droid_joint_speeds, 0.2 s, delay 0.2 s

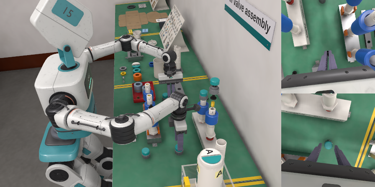R joints 97 36 -102 80 -83 82 -138, 544 -217 63, 0 0 -100, 1 -100 0, 56. L joints 94 23 -95 71 103 -79 -44, 558 83 87, 0 -21 -98, -100 2 0, 6. Torso joints 287. Base. Camera 383 -1107 994, 0 82 -57, 99 -6 -8

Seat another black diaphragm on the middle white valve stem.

[0.00, 0.00, 0.00, 0.00, 0.00, 0.00, 0.00, 0.57, 0.28, 0.00, 0.21, 0.29, 0.13, -0.28, 0.37, 0.97, 0.001, 0.000, 0.000, 0.00]
